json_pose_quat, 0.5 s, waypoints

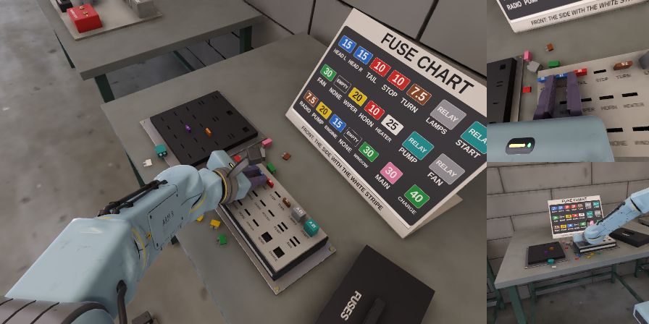R 508 362 54, 90 0 -45, -1 -100 -2, 18. Base. Camera 253 67 585, 37 51 -78, 82 -57 2
{"arm": {"position": [0.508, 0.362, 0.054], "rotation": [0.007, -0.850, 0.007, -0.527], "gripper": 0.018}, "base": [0.000, 0.000, 0.000]}

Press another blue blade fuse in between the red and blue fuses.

{"arm": {"position": [0.502, 0.362, 0.054], "gripper": 0.033}, "base": [0.000, 0.000, -0.001]}
